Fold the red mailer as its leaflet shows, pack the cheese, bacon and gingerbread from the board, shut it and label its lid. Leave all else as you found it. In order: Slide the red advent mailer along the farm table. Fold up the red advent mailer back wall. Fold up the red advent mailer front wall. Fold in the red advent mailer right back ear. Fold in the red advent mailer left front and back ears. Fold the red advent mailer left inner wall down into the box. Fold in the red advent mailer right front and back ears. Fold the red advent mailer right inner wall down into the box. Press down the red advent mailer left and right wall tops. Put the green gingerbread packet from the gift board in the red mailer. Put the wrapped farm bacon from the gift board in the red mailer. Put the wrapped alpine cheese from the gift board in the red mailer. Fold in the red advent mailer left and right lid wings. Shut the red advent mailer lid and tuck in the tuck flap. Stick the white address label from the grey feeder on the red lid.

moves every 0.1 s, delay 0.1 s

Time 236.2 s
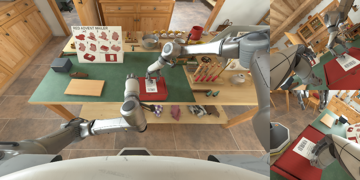C554 R536637368520598492402520500020t516533634i525569636m507568635r487578634e605544322 L501614339498583555503555417077t511496634i525402635m507402635r489402632e426628282 E500554

R502504474505499499500r503504502
R503494483r502502501
R507484491499502500500t499497500i500503500m500503500r502504500
R516478497499506504500t499493500i500507500m500507500r500501498
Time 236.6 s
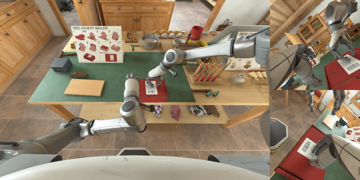C554 R536636359520598501402520501020t516533634i525569636m507568635r489581635e611538319 L500614339498583556503556417079t511497634i525402635m507402635r489401632e425628282 E500554

R526479496499510508500t498490500i500510500m500510500r499500497
R534481494499513510500t498489500i500511500m500511500r499501497
R537482494500514511500t498489500i500511500m500511500r500505498
R537483494500514511500t498490500i500510500m500510500r500508499
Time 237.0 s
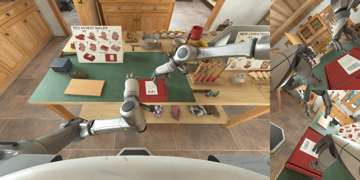C554 R546628357510599499402511514039t514523634i525579636m507578635r489581632e624535309 L500614339498583556503556417079t511497634i525402635m507402635r489401632e425628281 E500554

R537484494500515511500r500506500
R537483495500515511500
R537483494500515511500
R537483494500515512500
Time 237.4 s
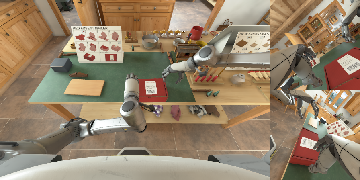C554 R560621355494600499406495534058t513514634i525588636m507588635r489589631e639537291 L500614339498583556503556417079t511497634i525402635m507402635r489401632e425628282 E500554

R532486495500513510500
R519492496500507506500
hold
R499499500
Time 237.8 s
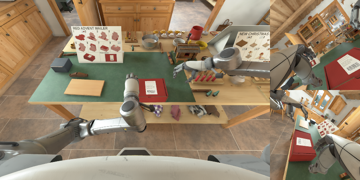C554 R572616354481598501415483549059t512513634i525588636m507588635r489589631e646537276 L500614339498583556502556417079t511497634i525402635m507402635r489401632e425628282 E500554

hold
hold
hold
R500499498 L500498497
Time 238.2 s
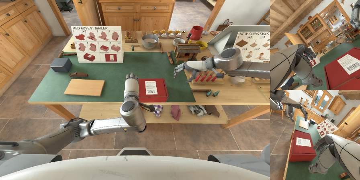C554 R572615353480598501415483550059t512513634i525588636m507588635r489589631e647537276 L500615339498583556503556417079t511497634i525402635m507402635r489401632e425628282 E500554

hold
L499499498
hold
hold
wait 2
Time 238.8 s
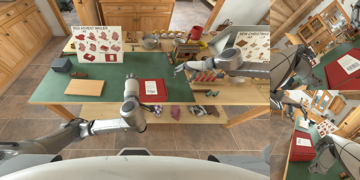C554 R573616353480598501415483550059t512513634i525588636m507588635r489589631e647537276 L500614339498583556503556417079t511497634i525402635m507402635r489401632e425628282 E500554

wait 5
L499503499
L502518501500502497500
R497500501500499499500t501504500i500498500m500499500r500498500 L506535503500504495500e483504486
R483504509500494495500t501507500i500495500m500495500r500495500 L507544504500505494500e479503485
R469508519500488491500t502510500i500491500m500492500r500492500 L507546504500506494500e480502486
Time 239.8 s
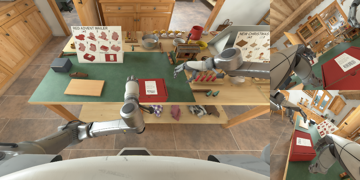C554 R572616354481598501415483549058t513514634i525588636m507588635r489589631e646538276 L502621340502583556502556417079t511497634i525402635m507402635r489401632e422629278 E500554

R461510525500485488500t502511500i500490500m500490500r500490500 L506544505500506494500e484501488
R461511526500485488500t502510500i500489500m500489500r500489500 L505540505500505495500e488500491
R461510524500485488500t502509500i500489500m500489500r500489500 L503531504500503496500e493500495
R461510523500484488500t500502500i500494500m500496500r500495500 L501522505e496499499
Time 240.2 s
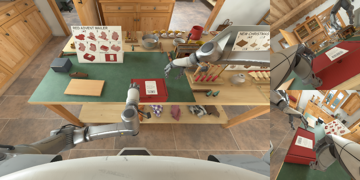C554 R560620363495600498405496532035t515526634i525577636m507577635r489578631e635538296 L505640342511582556500556417079t511497634i525402635m507402635r489401632e416630273 E500554

R461510523501484488500t500502500i500495500m500496500r500495500 L500511512e499497506
R461511523501485488500t500499500i500498500m500500501 L499504519e501495511
R462513521500487489500t500507499i499495499m500498500 L499502522e501495513
R462514519500490491500t500501500i500499500 L498501523e501494514
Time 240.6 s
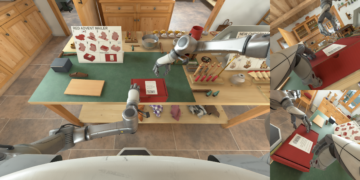C554 R544626374513599498401513509024t515530634i525569636m507571635r489570631e615539316 L506646347513582556500556417081t511498634i525402635m507400635r489401632e415629275 E500554

R462516514501494495500 L499501524e502494514
R466516510t500507498i500497499m500497499 L499501523m499503500e502494514
R479511505t500500501i500501500m500499500 L500500514t500497501
Rt500503499i500499499 Lm498505501
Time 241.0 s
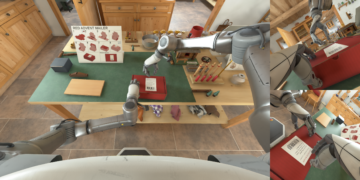C554 R530632380521598499402521499020t516533634i525567635m507570635r489569631e597544326 L506646356514582556500556417083t511499633i525402635m507399635r489401632e416627280 E500554

Rt499497501i500503501 Lt501496501
Lt500497500i500501500m499502500
Lt500493501i500504501m500503500r500504500
L499501500t500492501r500505500
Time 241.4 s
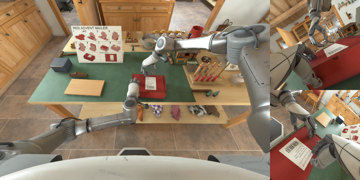C554 R528633381521598500402521500019t516533634i525568636m507569635r489569631e595544327 L506645358513582556500556417082t510499634i525402635m506399636r489401632e416626281 E500554

Lt500492500
Lt500492500i500502500r500500499
Lt500492500
Lt500493501r500501500
Lt500493501r500502501
Lt500493501
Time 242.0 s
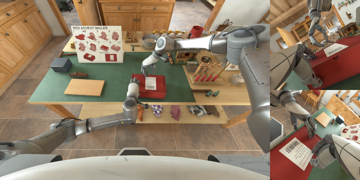C554 R528633381521598500402521500020t516533634i525569636m507569635r489569631e595544327 L506646358514582556500556417081t511498634i525403636m507399635r489403631e416626281 E500554

Lt500493500r500501500
Lt500493500
Lt500494500
Lt500494501
Lt500494501
Lt500493501
Lt500493500
Lt500494500i500503500m499504500
Lt500494500
Lt500494500
Lt500494500i500502500
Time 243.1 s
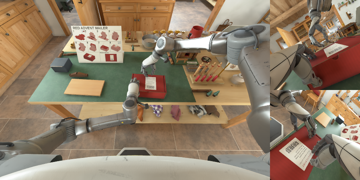C554 R528633381521598500402521500020t516533634i525569636m507569635r489569631e595544327 L506646358514582556500556417080t511497634i525404636m507399635r489403631e416626281 E500554

Lt500494500
Lt500494501
Lt500494501m500503500
Lt500494501m500504500
Lt500494500
Lt500494500r500502500
Lt500494500
Lt500494500
Lt500494500
Lt500494500
Lt500494501
Lt500494501m499503500
Lt500496500
Lt500495500m499504500
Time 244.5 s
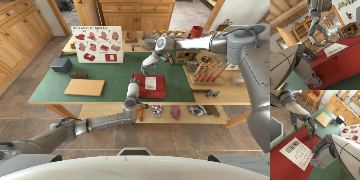C554 R528633381521598500402521500020t516533634i525569636m507569635r489569631e595544327 L506646358514582556500556417079t511497634i525404636m507399635r489403631e416626281 E500554

Lt500495500i499502500
Lt500494500i499503500m500505500
Lt500494500m500504500
R500500497500501500500 L500501499t500494500
R502505490500505500500 L500502499t500495500i500501500m500503500
R503510485500508500500 L500503499t500497500r500501500
R503511489500506500500 Lt500498500i501500500
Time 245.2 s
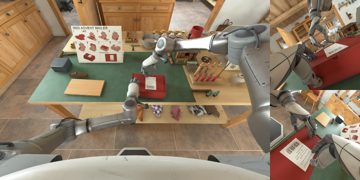C554 R528634380521598500402521501020t516533634i525569636m507569635r489569631e596544326 L506646358514582556500556417079t511496634i524404636m507399635r489403631e416626281 E500554

R504509495500503500500 L500503499t499499500m500503500r500501500
R512505498
R523504497 Lm500503500
R529504497 Lt500500501i499500500
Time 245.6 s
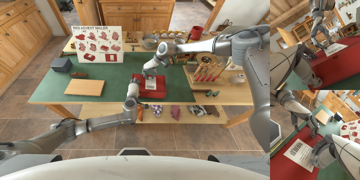C554 R531637377520598498402521508020t516533634i525568636m507569635r489569631e600544325 L506646358514582556500557418080t511496634i525403635m507398635r489402631e416626281 E500554

R528504495i500501500
R520504488
R510504481 Lt500496500i500503500m500504500
R500503477i501502500 Lt500493500i500504500m500505500
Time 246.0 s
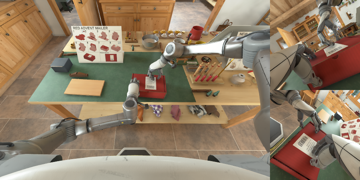C554 R540637375520598499402520509019t516533634i524567635m507569635r489569631e607544321 L506646358514582556500557418081t511497634i525402635m507398635r489402631e416626281 E500554

R494503479 Lt500493500
R484502487i501504501m500501501 Lt500494500
R477501495i501505502e482498511 Lt500494500
R474501498m500502502 Lt500494500
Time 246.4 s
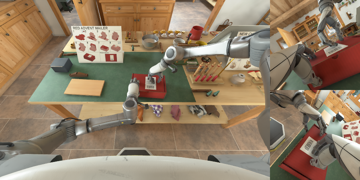C554 R538638368520598499403521509017t516533634i525566634m506567634r489569631e608541321 L506646358513582556501557418079t511496634i525403635m507397635r489402631e416626281 E500554

R476501495i501506502m500503502 Lt500494500
R484502485i501507502m500503502 Lt500494500
R494502478m500504502 Lt500496500
R504502478i501507502 Lt500497500i500502500m500504500
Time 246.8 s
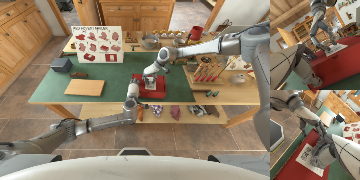C554 R529638366521598498403521509017t516533634i525566635m506567635r489569631e603540324 L506646358513582556501557418079t511496634i525403635m507398635r489402631e416626281 E500554

R512503482i501507502m500504501 Lt500499500i500501500
R520503489i501505501
R525503494 Li500501500m499503500
R525499496i501501500m500499499 Lt499500500
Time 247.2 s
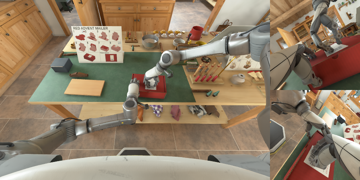C554 R532638359520598499402520509023t516533634i525572636m506571636r489569631e607537321 L506646358514582556500557418080t511496634i525403635m507397635r489402631e416626281 E500554

R521493497499500500500i500499500m500498499
R516483498500502501500i500497500 Li500500501
R515476496500505504500t500497500i499499499m500501500r500503500 L499500498
R521475495500509507500t499494500i499502499m500505500r500506500 L499491494
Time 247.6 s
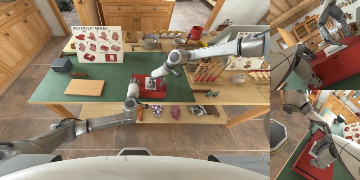C554 R541634357519598498402519510022t516533634i526573636m506570636r489569631e615535316 L506646358513582556500557418081t511497634i525403635m507398635r489402631e416626280 E500554

R528478493500512510500t499491500i499507499m500509500r500509500 L498480489t500496501i500503500m500504501
R532480492501514512500t498490500i500509500m500511500r500510500 L494470482t500499500i500499499r500498500
R533480491501514513500t498489500i500511500m500511500r500511500 L489465478t500501500m500501500e490498499
R532480491501514513500t498489500i500511500m500511500r500511500 L485461475e488497500
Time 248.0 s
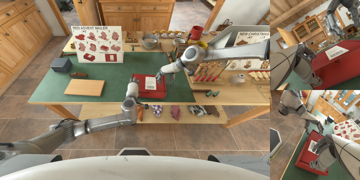C554 R551625355506600497403506525037t514524634i525578635m506578636r489578631e629533302 L505639354514582555500556417076t511495634i525404636m506401636r489403631e414627279 E500554

R532480492501514513500 L483461474e489497499
R532481492501514513500 L482460474e492498498
R529483492501513511500 L483464476e494498499
R518490495500508507500 L490478485
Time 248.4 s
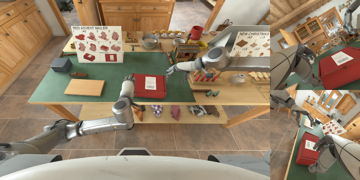C554 R564617352487599500411488544059t512514634i525588635m506589636r489589631e644535283 L498623344514582555500556417079t511497634i525401635m506402635r489401631e410625278 E500554

L496492494
hold
hold
hold
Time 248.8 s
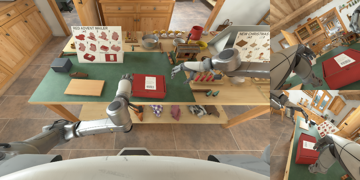C554 R568614351480598501415482550059t512513634i525589635m506589636r489589631e647536276 L495617340514582555500556417079t511497634i525401635m506401635r489401631e409625279 E500554

hold
hold
hold
hold
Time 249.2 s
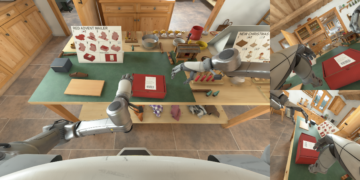C554 R568614351480598501415482550059t512513634i525589635m506589636r489589631e647536276 L495617340514582555500556417079t511497634i525401635m506401635r489401631e409625279 E500554

hold
hold
hold
hold
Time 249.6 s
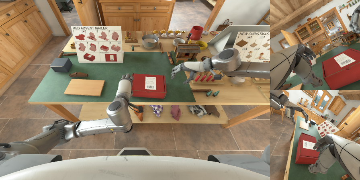C554 R568614351480598501415483550059t512513634i525589635m506589636r489589631e647536276 L496617340514582555500556417079t511497634i525401635m506401635r489401631e409625278 E500554

hold
hold
hold
hold
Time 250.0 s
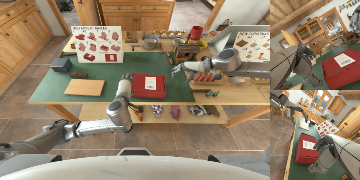C554 R568614351480598501415483550059t512513634i525589635m506589636r489589631e647536276 L496617340514582555500556417079t511497634i525401635m506401635r489401631e409625278 E500554

done
